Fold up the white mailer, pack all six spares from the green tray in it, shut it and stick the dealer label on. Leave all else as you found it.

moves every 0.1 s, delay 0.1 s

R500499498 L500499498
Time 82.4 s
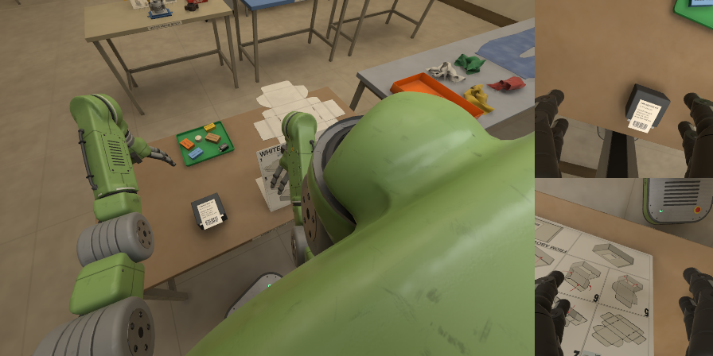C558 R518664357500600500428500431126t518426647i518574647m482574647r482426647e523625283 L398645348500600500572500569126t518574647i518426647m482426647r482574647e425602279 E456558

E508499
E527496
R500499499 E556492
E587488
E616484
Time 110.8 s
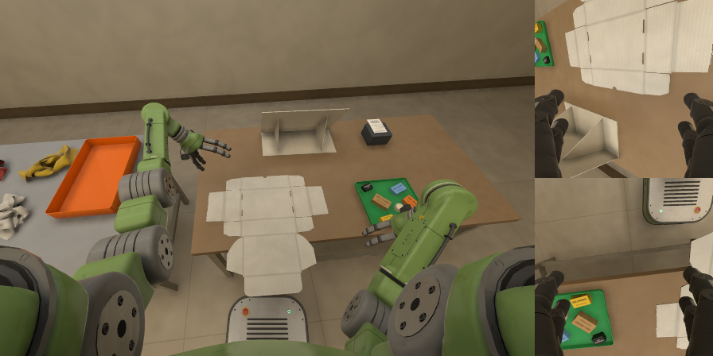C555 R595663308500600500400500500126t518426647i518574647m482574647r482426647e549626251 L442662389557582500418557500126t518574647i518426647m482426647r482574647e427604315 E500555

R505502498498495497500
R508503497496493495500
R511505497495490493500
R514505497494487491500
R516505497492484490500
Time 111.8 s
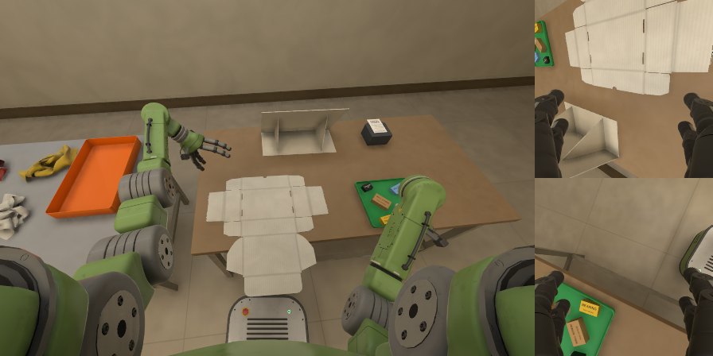C555 R611667307537591482419522446126t518426647i518574647m482574647r482426647e550627254 L442662389557582500418557500126t518574647i518426647m482426647r482574647e427604315 E500555

R526491517480467482500
R525487524478465480500
R521483532476463479500
R516479541473461478500
R508477550471459476500e498499507
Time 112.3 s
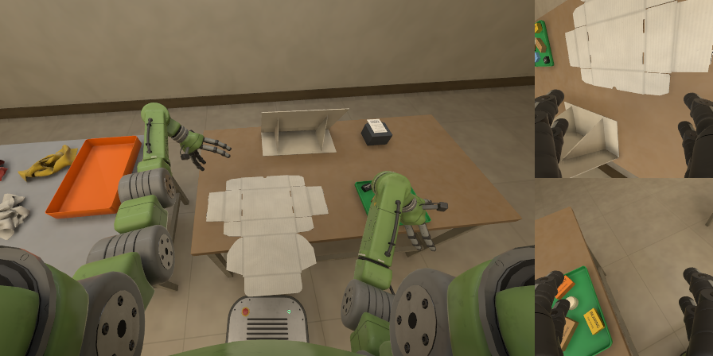C555 R626659321576564486476507403126t518426647i518574647m482574647r482426647e550629258 L442662389557582500418557500126t518574647i518426647m482426647r482574647e427604315 E500555

R498475560469458474500e497499507
R487476568469458472500
R475479574469457470500
R463483576470458470500
R453490575474459471500
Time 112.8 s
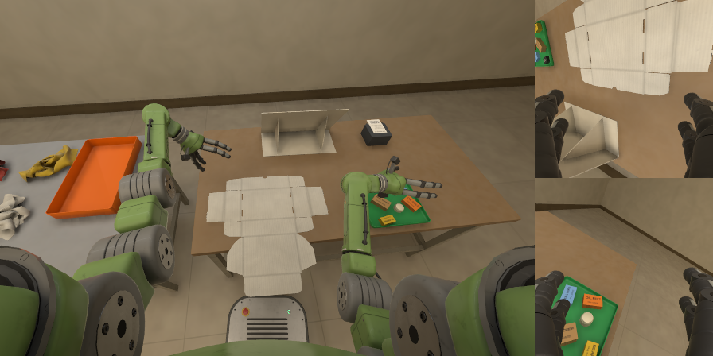C555 R620647358593522529536446424126t518426647i518574647m482574647r482426647e549630263 L442663389557582500418557500126t518574647i518426647m482426647r482574647e427604315 E500555

R448498571478460473500
R446507565482462476500
R449513557487464482500
R454519548490466489500
R459523541493468494500e504506512 Le500497502
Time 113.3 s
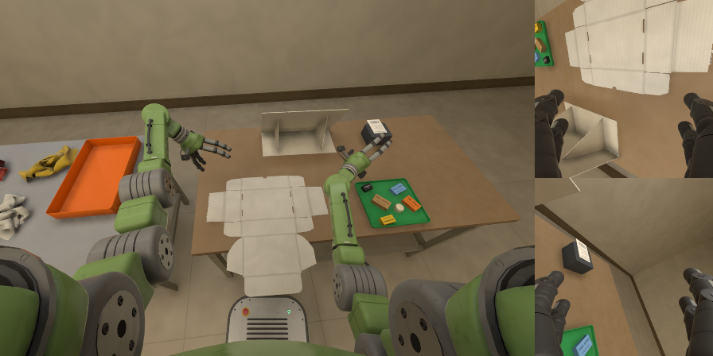C555 R592649395561505579538410477126t518426647i518574647m482574647r482426647e548632268 L442663389557582500418557500126t518574647i518426647m482426647r482574647e428604315 E500555

R464524534495470499500
R467521528495471502500
R467517524495471502500
R466513520496471501500
R464507516496470498500
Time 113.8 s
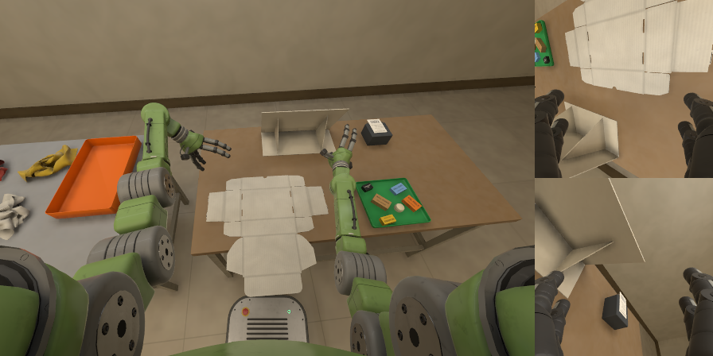C555 R570660412513513598540408507126t518426647i518574647m482574647r482426647e550633275 L442662389557582500418557500126t518574647i518426647m482426647r482574647e427603315 E500555

R463502513496470495500
R463499509496470492500
R463497505496469489500
R466496500497469486500
R470497496497470485500
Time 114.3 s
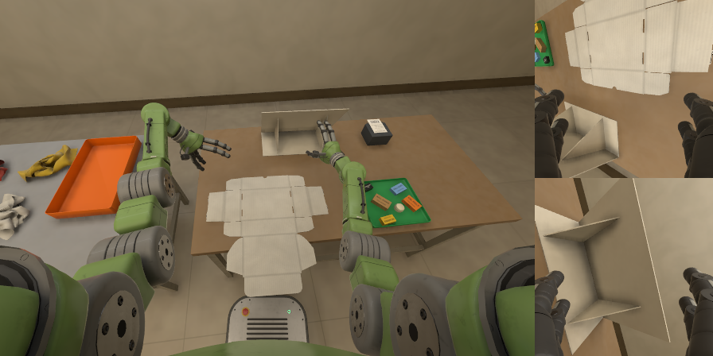C555 R548661418463522590515406529126t518426647i518574647m482574647r482426647e555630286 L442662389557582500418557500126t518574647i518426647m482426647r482574647e427603315 E500555

R475497492497470484500
R481498488496471483500
R488499484496473483500
R494500482496474484500
R499500480496476484500
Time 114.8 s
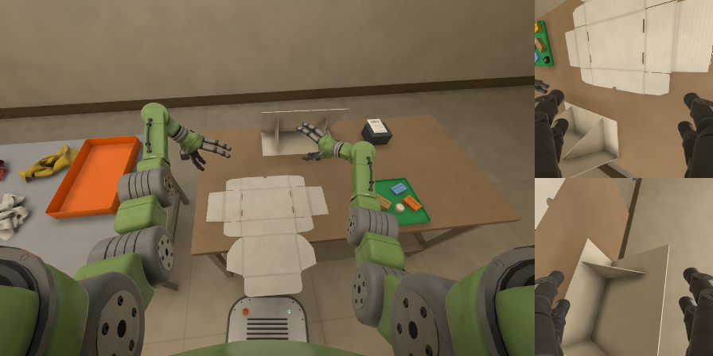C555 R537662413434541563474409531126t518426647i518574647m482574647r482426647e559621299 L442662389557582500418557500126t518574647i518426647m482426647r482574647e427603314 E500555

R504500479496477485500
R508500479495478486500
R511499480495481487500
R514498480495482487500
R515497481495484488500
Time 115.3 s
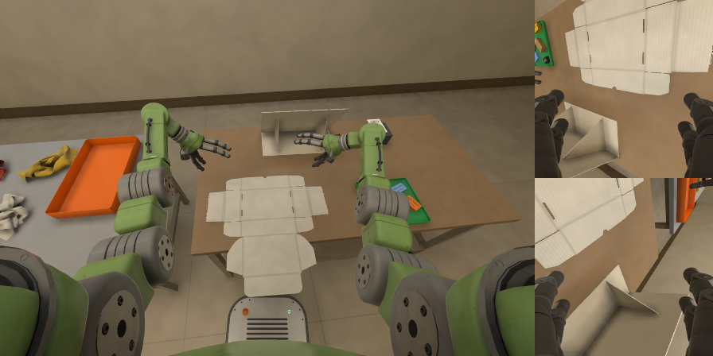C555 R540664400430565528437424518126t518426647i518574647m482574647r482426647e563611308 L442662389557582500418557500126t518574647i518426647m482426647r482574647e427603314 E500555

R516496483496485490500
R516496484496487491500
R515496486497489492500
R513496488497491493500
R511496489497492494500
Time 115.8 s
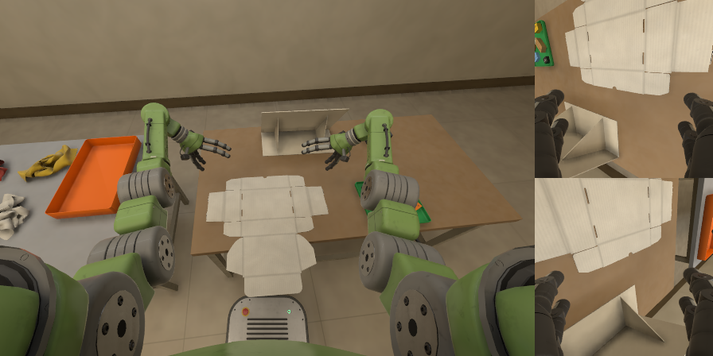C555 R548663392437578508422437505126t518426647i518574647m482574647r482426647e565603313 L442662389557582500418557500126t518574647i518426647m482426647r482574647e427603314 E500555

R509496492498494495500
R507497493499496496500
R504498495499497498500
hold
hold
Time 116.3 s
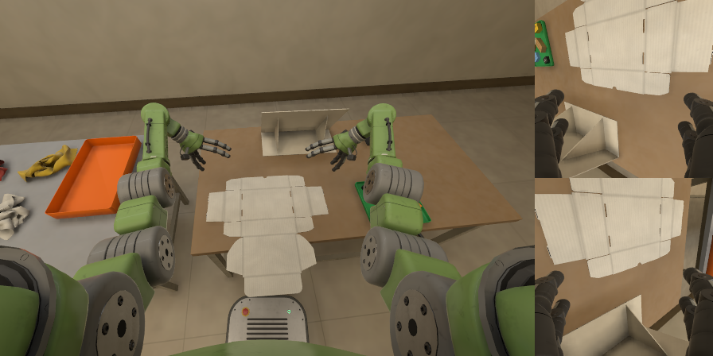C555 R552662389442582500418442500126t518426647i518574647m482574647r482426647e566599315 L442662389557582500418557500126t518574647i518426647m482426647r482574647e427603314 E500555

hold
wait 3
R499498496
R499497496
hold
hold
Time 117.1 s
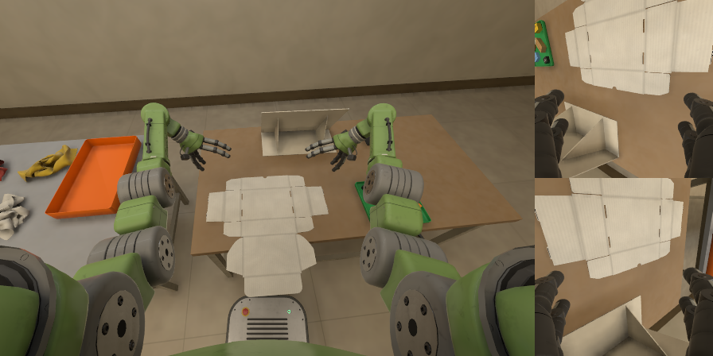C555 R552662389442582500418442500126t518426647i518574647m482574647r482426647e566599315 L442662389557582500418557500126t518574647i518426647m482426647r482574647e427603314 E500555

Li500501500m500501500r500499500
R500500498t500506500i500494500m500494500r500506500 Lt500494500i500506500m500506500r500494500
Rt500512500i500488500m500488500r500512500 L500498497t500488500i500512500m500512500r500488500
Lt500488500i500512500m500512500r500488500
Rt500509499i500489499m500489499r500511499 Lt500491500i500511500m500511500r500489500
Rt500506500i500489500m500489500r500511500 Lt500494500i500511500m500511500r500489500
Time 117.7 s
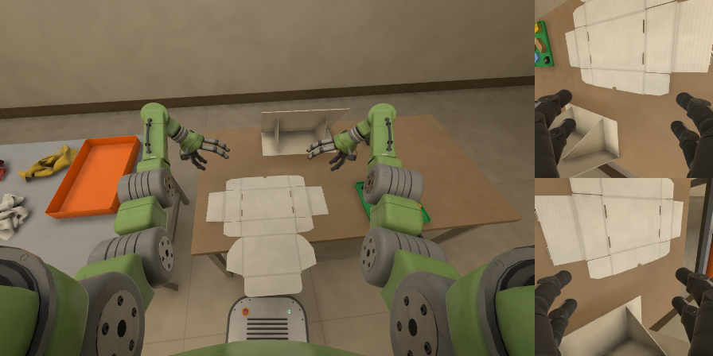C555 R552662389442582500418442500115t518435647i518565647m482565647r482435647e566599315 L442662389557582500418557500115t518566647i518435647m482435647r482565647e427603314 E500555

Rt500506500i500489500m500489500r500511500 Lt500495500i500511500m500511500r500489500
Rt500506500i500488500m500488500r500512500 Lt500495500i500511500m500511500r500489500
Rt500507500i500488500m500488500r500512500 Lt500493500i500511500m500511500r500489500
Rt500507500i500488500m500488500r500512500 L501498497t500492500i500511500m500511500r500489500
Rt500508500i500488500m500488500r500512500 L501498496t500492500i500511500m500511500r500489500
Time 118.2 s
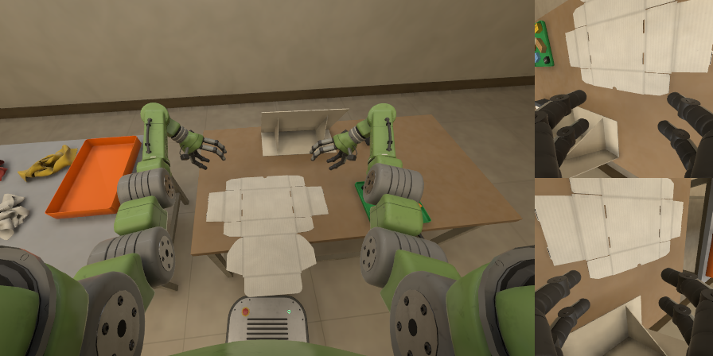C555 R552662389442582500418442500088t518445647i518549647m482549647r482451647e566599315 L442662389557582500418557500089t518555647i518451647m482451647r482549647e427603314 E500555

Rt500509500i500488500m500488500r500512500 Lt500491500i500512500m500512500r500488500
Rt500509500i500488500m500488500r500512500 Lt500491500i500512500m500512500r500488500
Rt500509500i500488500m500488500r500512500 Lt500491500i500512500m500512500r500488500
Rt500510500i500489500m500489500r500511500 Lt500491500i500512500m500512500r500488500
R500500498t500512500i500495500m500495500r500505500 L500500498t500488500i500506500m500506500r500494500
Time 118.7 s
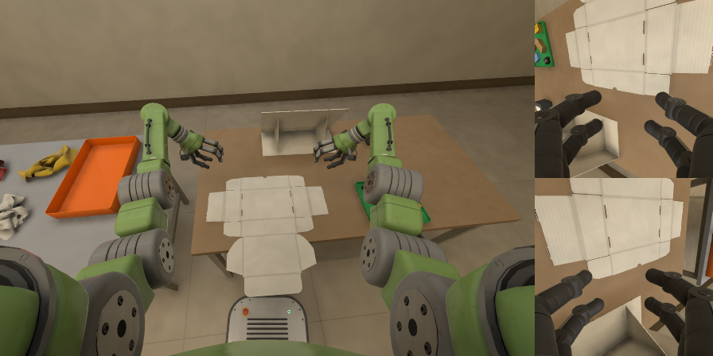C555 R552662389442582500418442500055t518459647i518530647m482530647r482470647e566599315 L442661388557582500418557500056t518541647i518469647m482469647r482531647e428603314 E500555

R500505498t500512500i500496500m500496500r500504500e500506501 L500504498t500488500i500505500m500505500r500495500e500505502
R500511498i500499500m500499500r500501500e499513501 L500511498i500502500m500502500r500498500e500512502
R499518498t500507498i500486496m500486496r500514496e499519501 L500518498t500492498i500514496m500514496r500486496e500518502
R500522499t500502500i500499500m500499500r500501500e500521502 L500522499t500497500i500501500m500501500r500499500e500520502
R500527498t500504499i500495499m500494499r500505499e500523502 L500527498t500493499i500508498m500508498r500492498e500523502
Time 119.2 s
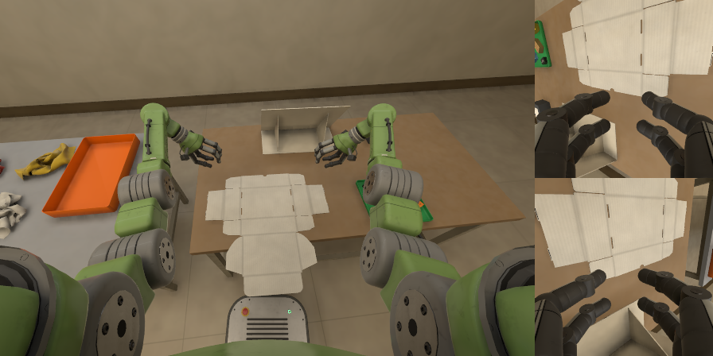C555 R552662389442582500418442500032t518474646i518522646m482522646r482478646e566600315 L442661388557582500418557500032t518526647i518478646m482478646r482522647e427604314 E500555

R500526498t500502501i500506502m500506502r500494502e500523502 L500527498t500499501i500494502m500494502r500506502e500523502
R500523498i500504501m500504501r500496501e500522501 L500523498e500522502
R500521498e500521501 L500521498i500494501m500494501r500506501e500521502
R499521498e499521501 L500520498t500501500i500497500m500497500r500503500e500520502
R499520498e499520501 L501519498e500520502
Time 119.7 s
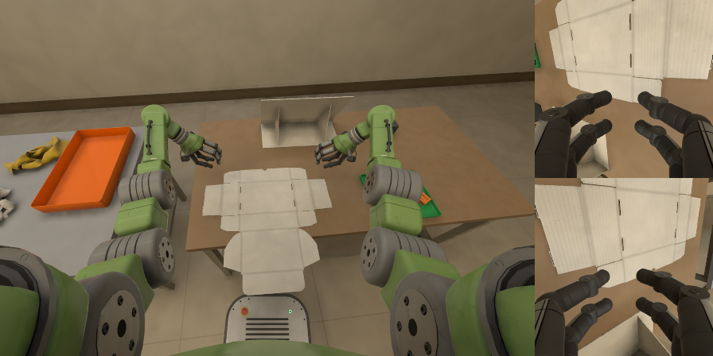C555 R552663388442582500418442500029t518477647i518522647m482522647r482478647e566600315 L442663388557582500418557500028t518523647i518478647m482478647r482522647e427604314 E500555

R500520498e500520502 L501520499e500520502
R500521498e500521502 L500522498e500520502
R500520499e500520502 L500520498e500520502
R500519499e500519501 L500519498e500520502
R500520498e499520501 L500519498e500520502
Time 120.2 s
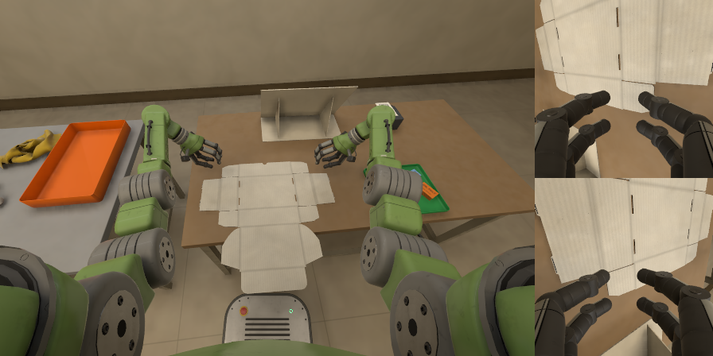C555 R552663389442582500418442500029t518477647i518523647m482523647r482477647e566600315 L442663388557582500418557500030t518523647i518477647m482477647r482523647e427604314 E500555

R499517498e499519501 L500517498e500518502
R499512498e499516501 L500512499e500515502
R500505498 L500505499
hold
hold
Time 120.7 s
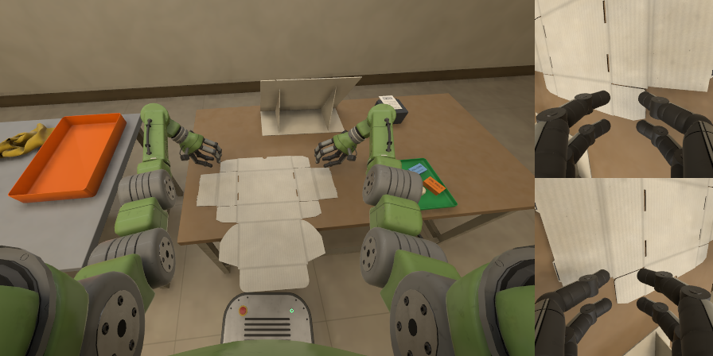C555 R552662388442582500418442500029t518477647i518523647m482523647r482477647e566600315 L442662388557582500418557500030t518523647i518477647m482477647r482523647e427604314 E500555

hold
hold
hold
B504496505
B512487516
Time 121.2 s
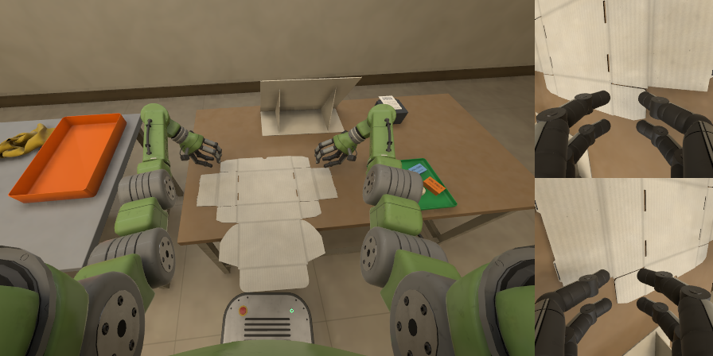C555 R552662389442582500418442500029t518477647i518523647m482523647r482477647e566600315 L442662388557582500418557500030t518523647i518477647m482477647r482523647e427604314 E500555

B519479526
R503503502500500500500 B519479526
L504501501 B512487515
hold
hold
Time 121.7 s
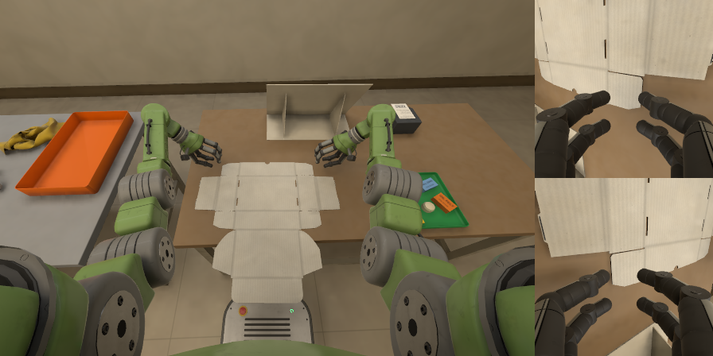C555 R551664388442582499418442500029t518477647i518523647m482523647r482477647e563600312 L441663387557582499418557499030t518523647i518477647m482477647r482523647e425604311 E500555

hold
R497496496
hold
hold
hold
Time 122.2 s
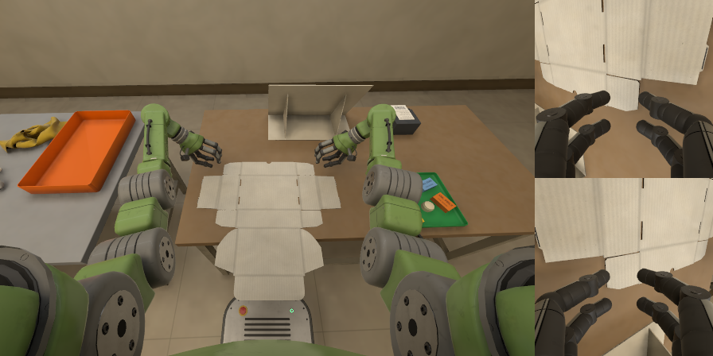C555 R552662389443582500418443500029t518477647i518523647m482523647r482477647e567600316 L442662389558582500418558500030t518523647i518477647m482477647r482523647e428604315 E500555

hold
L499498496501500500500
L499499497500500500500
R493508499 L505510499500500500500
R486524502 L514524502
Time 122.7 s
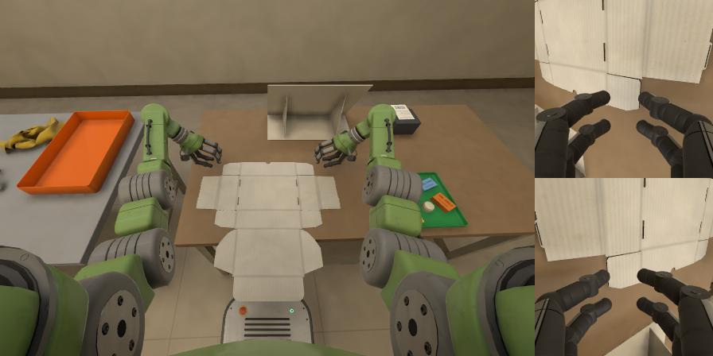C555 R552662389443582500418443500029t518477647i518523647m482523647r482477647e566600315 L442662389557582500418557500030t518523647i518477647m482477647r482523647e428604314 E500555

R486531502 L514531501
R492528500 L508529500
R493518498 L507519498
R490506498 L509506498
R488499497t500499500 L511500497
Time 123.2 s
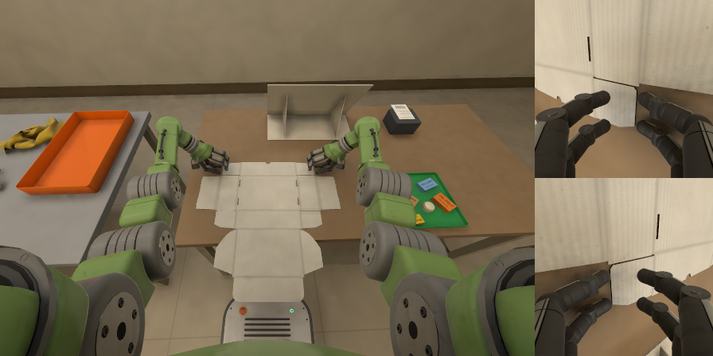C555 R546675389442582500418442500028t518478646i518523647m482523647r482477647e564604316 L448676389557582500418557500029t518522646i518477647m482477647r482523647e430607315 E500555

R488499497 L512499497
R490494498t500499500 L511494498
R491487498 L510487498500500499500r500496500
R490481499t500504499i500497499m500497499r500507498 L510481499t500495498i500504499m500504499r500493498
R488478498t500510497i500491497m500491497r500514496 L511478498t500490497i500509497m500509497r500486496
